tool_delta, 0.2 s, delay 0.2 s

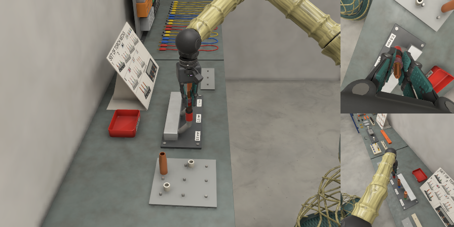R 38 693 1069, 0 100 0, -99 0 -15, 16. Base. Camera 879, -3 58 82, 100 5 0

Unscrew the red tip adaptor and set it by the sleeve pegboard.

R500500500500500401484 B500500500
